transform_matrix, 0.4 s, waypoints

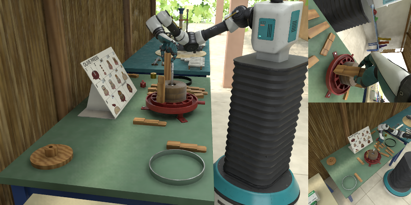R 470 -327 229, 48 31 -82, -53 85 1, 17, tips 14 25 124, 15 68 125, 7 45 63, -10 43 57, -22 42 52. Base. Camera 1529 715 560, -63 -69 -36, -74 68 0
matrix: -0.703 -0.527 0.477 0.470 -0.429 0.850 0.307 -0.327 -0.567 0.011 -0.823 0.229; gripper: 0.017; thumb: 0.014 0.025 0.124; index: 0.015 0.068 0.125; middle: 0.007 0.045 0.063; ring: -0.010 0.043 0.057; little: -0.022 0.042 0.052
base: 0.000 0.000 0.000

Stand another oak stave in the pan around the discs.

matrix: -0.702 -0.527 0.479 0.469 -0.429 0.850 0.306 -0.327 -0.569 0.009 -0.822 0.230; gripper: 0.002; thumb: 0.016 0.045 0.118; index: 0.018 0.049 0.119; middle: 0.007 0.045 0.062; ring: -0.010 0.042 0.057
base: -0.057 -0.029 0.117
